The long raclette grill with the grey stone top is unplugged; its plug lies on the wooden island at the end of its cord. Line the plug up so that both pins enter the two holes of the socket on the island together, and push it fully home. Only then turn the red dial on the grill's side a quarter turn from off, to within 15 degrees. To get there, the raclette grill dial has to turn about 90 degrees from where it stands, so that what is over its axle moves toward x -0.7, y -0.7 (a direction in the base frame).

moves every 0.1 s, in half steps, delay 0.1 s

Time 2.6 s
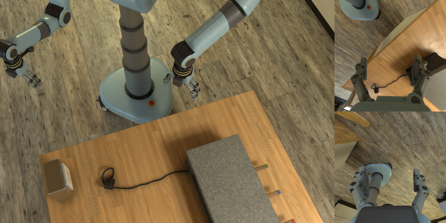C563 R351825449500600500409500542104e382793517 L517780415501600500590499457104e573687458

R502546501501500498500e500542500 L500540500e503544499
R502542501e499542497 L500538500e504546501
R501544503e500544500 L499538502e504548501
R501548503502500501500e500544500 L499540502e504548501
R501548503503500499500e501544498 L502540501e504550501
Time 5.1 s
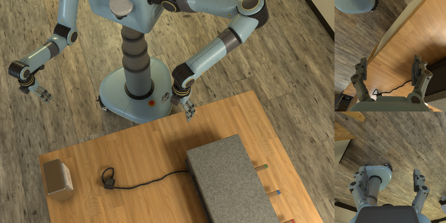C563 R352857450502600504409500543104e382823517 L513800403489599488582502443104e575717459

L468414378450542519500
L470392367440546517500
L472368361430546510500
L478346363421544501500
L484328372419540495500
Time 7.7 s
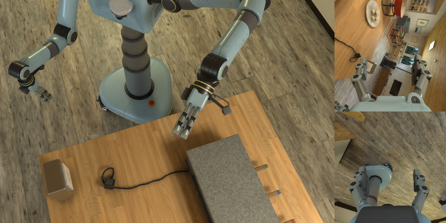C563 R352857450502600504409500543104e382823517 L514737353455542421486409460104e581719467

L494582537494528457500
L483572535491530457500
L476560532489530460500e506614480
L471550528486528464500e493610475
L470538523486524468500e484596474
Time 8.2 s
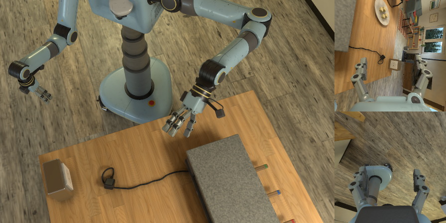C563 R352857450502600504409500543104e382824517 L511756361453552429444420478104e585749462

L471526517488520472500e480580476
L474516513490516479500e479564478
L479510510491512484500e483546483
L488508506495506489500
L495502504498502496500
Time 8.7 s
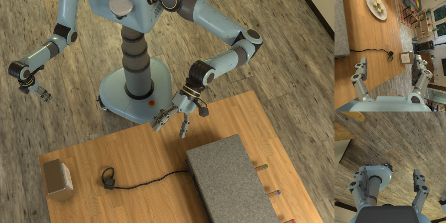C563 R352857450502600504409500543104e382823517 L504761365454555430426433496104e580764457

hold
hold
hold
L486516495501502496460
L469532488502506490460
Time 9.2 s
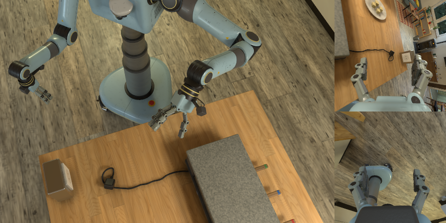C563 R352857450502600504409500542104e382823517 L504762365454555430425434497104e578768456

L448542476504508483460
L433544471503508478460
L420546469505508475471
L412546466509508472500
L407546465513508470500
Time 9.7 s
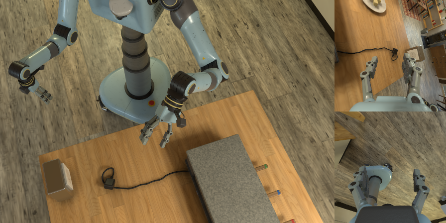C563 R352857450502600504409500542104e383823517 L489773358460565435415448500057e538795438

L408546468517508468500
L411548470518510466500
L415548472521510466500
L422550473521510466500
L428548474521512466500
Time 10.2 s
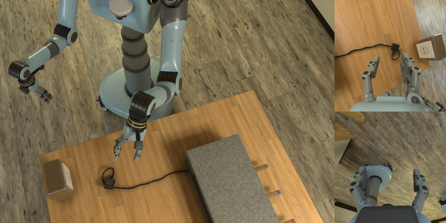C563 R352857450502600504409500542104e383823517 L466786348477584451404474501057e497791431

L437546476520512468500
L447542475518512471500
L460534480513510477500
L475524487507506486500
L487512494503504492500
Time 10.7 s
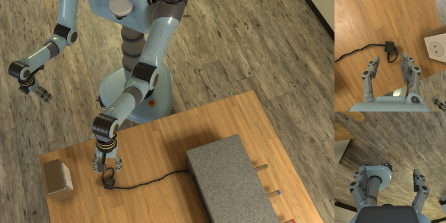C563 R352857450502600504409500542104e383823517 L452797341495595468400498508057e481773428

hold
hold
L500500500
hold
hold
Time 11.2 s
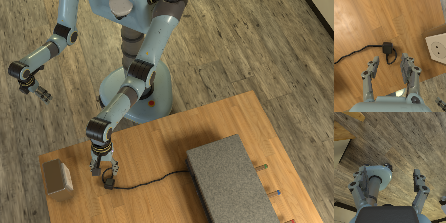C563 R352857450502600504409500543104e382823517 L451798340497595469400500509056e480772428

hold
hold
hold
L501498503
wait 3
L506510492498498499492
L510524482497498501500
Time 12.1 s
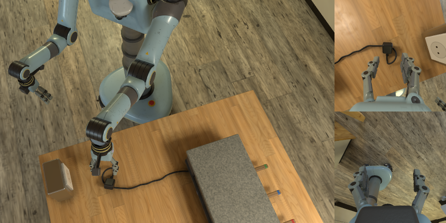C563 R352857450502600504409500543104e382823517 L452799340497595468400500508055e480772428

L512538476
L510544475496500502500
L506542480
L504538488
L501528491
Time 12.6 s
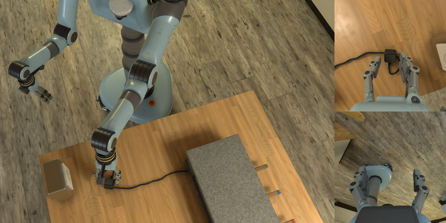C563 R352857450502600504409500543104e382823517 L454810334497594466400499508049e482772427

L499522494
L499512497
L500506500
hold
hold
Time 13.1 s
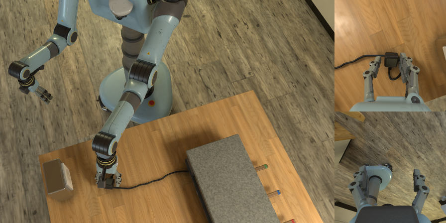C563 R352857450502600504409500543104e382823517 L454813333497594466400499508049e482771427

hold
hold
L500498500500500500460
L500498500500500500460
L502498501500500500460
L502498501500500500460
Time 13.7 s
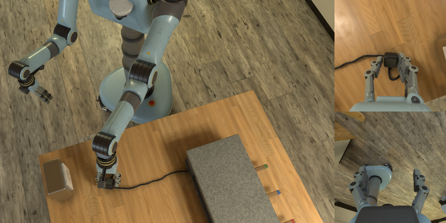C563 R352857450502600504409500543104e382823517 L454813333497594466400499508036e482771427

hold
hold
L501492503501494503500
L504480505502486508500
L505472506505474518500
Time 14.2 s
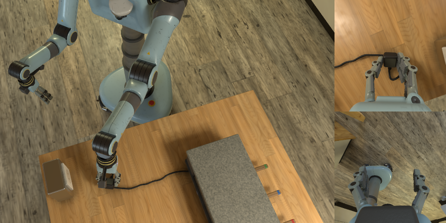C563 R352857450502600504409500543104e382823517 L454811334495594466400496503035e482771427

L508472506508458527500
L508474506513446534500
L510478507515442537500
L510478507515440537500
L510482507518440537500
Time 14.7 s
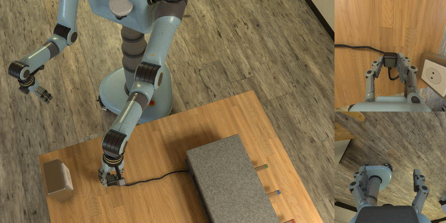C563 R352857450502600504409500543104e382823517 L456805335481594471416469456035e489773426

L508484506521440536500
L508486506524440536500
L508486506525440534500
L510488507528440534500
L507490507528440534500
